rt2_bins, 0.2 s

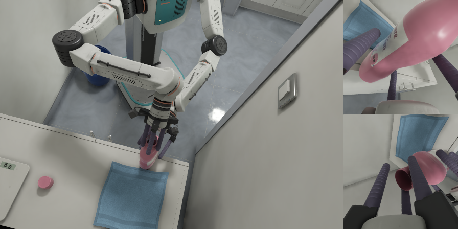R 719 -470 244, 51 -52 -69, -86 -36 -36, 49. L 684 -454 99, 45 -88 -15, -38 -35 86, 116. Camera 897 -626 1046, -28 33 -90, 53 84 14

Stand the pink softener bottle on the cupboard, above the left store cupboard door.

0 128 128 128 128 128 128 167 136 115 126 128 128 127 88
